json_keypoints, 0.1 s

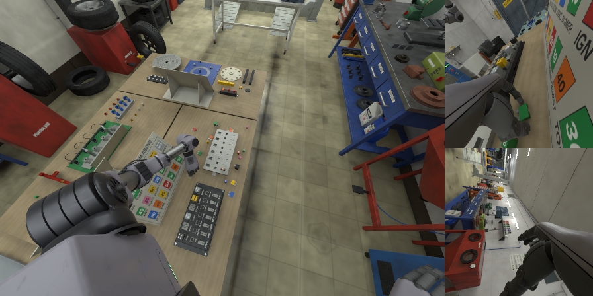R 509 -376 1269, 72 -62 -30, 67 53 52, 96, tips 15 -12 123, 26 105 124, 5 106 125, -16 106 122, -40 102 103. L 258 438 855, -2 -2 -100, 38 92 -2, 23, tips 15 -20 124, 23 -73 126, 5 -43 74, -11 -40 66, -27 -38 60. Base. Camera 201 51 1763, 31 38 -87, 78 -63 0
{"right": {"points": [421.8, -301.3, 1305.6, 469.7, -406.6, 1239.4, 547.6, -344.8, 1299.2], "thumb": [15.0, -12.1, 123.1], "index": [25.9, 105.4, 124.4], "middle": [5.0, 106.4, 125.3], "ring": [-16.1, 106.2, 121.7], "little": [-39.7, 102.0, 103.2]}, "left": {"points": [259.8, 440.3, 975.0, 266.0, 457.8, 854.5, 249.6, 418.5, 855.5], "thumb": [14.8, -20.5, 124.0], "index": [22.8, -72.7, 125.6], "middle": [5.0, -43.4, 74.4], "ring": [-11.3, -40.2, 66.2], "little": [-27.1, -37.8, 59.6]}, "base": [0.0, 0.0, 0.000]}

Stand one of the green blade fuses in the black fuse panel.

{"right": {"points": [421.7, -301.4, 1305.7, 469.6, -406.7, 1239.5, 547.5, -344.9, 1299.3], "thumb": [15.0, -12.0, 123.1], "ring": [-16.1, 106.2, 121.8]}, "left": {"points": [259.5, 440.3, 974.3, 264.3, 454.6, 853.9, 250.4, 421.2, 854.8], "thumb": [14.8, -24.0, 124.1], "index": [21.8, -67.4, 125.7], "middle": [5.0, -43.4, 74.0], "ring": [-11.3, -39.8, 66.1], "little": [-27.1, -37.8, 59.9]}, "base": [-0.2, -0.1, 0.000]}
